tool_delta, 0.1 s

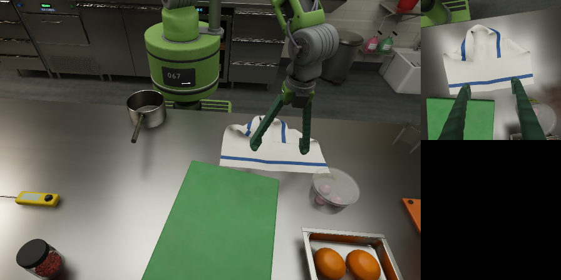R 222 534 503, 0 100 1, 100 0 -8, 128. Camera 611, 1 71 70, 100 -2 0

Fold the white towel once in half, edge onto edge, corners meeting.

R501501500500499499500
